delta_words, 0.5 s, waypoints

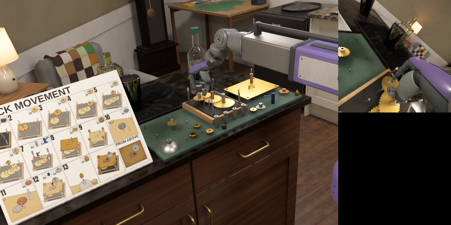R 51 512 1163, -1 100 0, -80 -1 59, 7, tips 15 29 122, 15 66 123, 6 36 86, -8 31 79, -18 32 70. Base. Camera 599, -5 45 89, 99 12 0

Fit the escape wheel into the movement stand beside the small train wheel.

R left 51 up 26 near 67 open 2t500499500i500501500m500499500r500500500l500501501 B500499500
